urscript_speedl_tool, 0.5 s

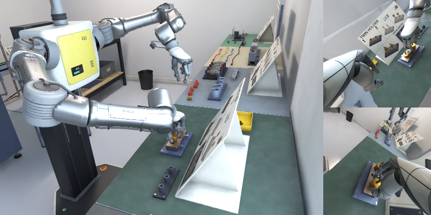R 11 525 793, -1 100 0, 50 0 87, 28, tips 15 29 134, 27 73 136, 7 72 136, -11 46 60. L 68 377 1052, 0 100 0, -73 0 69, 11, tips 15 -32 134, 16 -70 136, 7 -47 80, -11 -43 71. Base. Camera 589, -3 44 90, 100 7 0

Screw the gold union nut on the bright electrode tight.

speedl(in_tool([-0.003, -0.001, 0.001, 0.01, 0.00, -1.19]), a=5) # right
rq_move(162) # right
set_thumb([0.000, -0.002, 0.000]) # right
set_index([-0.002, 0.002, 0.000]) # right
set_middle([0.000, 0.002, -0.002]) # right
set_ring([0.000, -0.003, 0.019]) # right
speedl(in_tool([0.001, 0.000, 0.000, 0.00, 0.00, 0.00]), a=5) # left
rq_move(229) # left
set_thumb([0.000, 0.000, 0.000]) # left
set_index([0.000, 0.000, 0.000]) # left
set_middle([0.000, 0.000, 0.000]) # left
set_ring([0.000, 0.000, 0.000]) # left
set_base([0.000, 0.000, 0.000])
